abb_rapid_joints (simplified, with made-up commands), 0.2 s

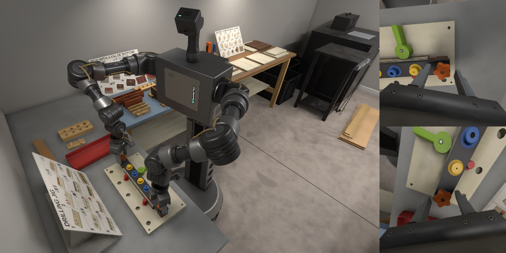R joints 99 17 -122 114 -60 -4 70, 440 -144 84, 0 0 -100, 91 41 0, 58. L joints 101 24 -125 102 -58 4 -43, 513 210 90, 0 0 -100, 48 88 0, 58. Torso joints 785. Base. Camera 865 589 948, -63 -45 -63, -61 79 4
T_ROB_R: MoveAbsJ [98.5,17.0,-121.9,114.5,-59.8,-4.1,69.9], v10, fine, tool0;
T_ROB_R: g_MoveTo 58.3;
T_ROB_L: MoveAbsJ [100.6,23.8,-125.5,101.8,-57.8,3.6,-42.9], v10, fine, tool0;
T_ROB_L: g_MoveTo 58.3;
Set_torso [784.7];
Set_base [0.0,0.0,0.0];

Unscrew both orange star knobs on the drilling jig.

T_ROB_R: MoveAbsJ [98.5,17.0,-121.9,114.6,-59.8,-4.2,70.0], v10, fine, tool0;
T_ROB_L: MoveAbsJ [100.0,24.0,-125.6,102.0,-57.2,2.5,-43.3], v30, fine, tool0;
Set_base [0.2,0.0,0.0];
